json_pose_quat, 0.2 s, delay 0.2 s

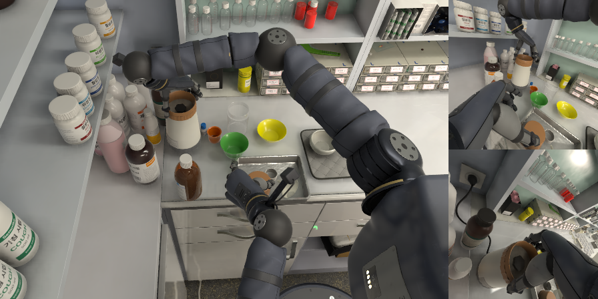R 485 -572 191, -7 6 -100, -64 -76 0, 84, tips 16 -2 126, 22 96 126, 4 96 126, -12 93 122, -28 97 106. L 297 -330 181, -37 -66 -66, -83 55 -9, 60, tips 15 5 125, 15 -98 126, 6 -44 74, -10 -41 66, -21 -39 60. Camera 403 120 884, -5 -60 -80, -100 6 1
{"right": {"position": [0.485, -0.572, 0.191], "rotation": [0.015, -0.938, 0.343, 0.042], "gripper": 0.084, "thumb": [0.016, -0.002, 0.126], "index": [0.022, 0.096, 0.126], "middle": [0.004, 0.096, 0.126], "ring": [-0.012, 0.093, 0.122], "little": [-0.028, 0.097, 0.106]}, "left": {"position": [0.297, -0.330, 0.181], "rotation": [0.344, 0.413, -0.811, 0.232], "gripper": 0.060, "thumb": [0.015, 0.005, 0.125], "index": [0.015, -0.098, 0.126], "middle": [0.006, -0.044, 0.074], "ring": [-0.010, -0.041, 0.066], "little": [-0.021, -0.039, 0.060]}}

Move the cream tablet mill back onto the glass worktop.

{"right": {"position": [0.480, -0.579, 0.234], "rotation": [0.014, -0.953, 0.300, 0.044], "gripper": 0.068, "thumb": [0.015, 0.033, 0.126], "index": [0.020, 0.077, 0.128], "middle": [0.005, 0.079, 0.125], "ring": [-0.012, 0.090, 0.122], "little": [-0.028, 0.098, 0.106]}, "left": {"position": [0.296, -0.328, 0.182], "rotation": [0.343, 0.412, -0.811, 0.233], "thumb": [0.015, 0.004, 0.125], "index": [0.014, -0.098, 0.126], "ring": [-0.010, -0.041, 0.065]}}
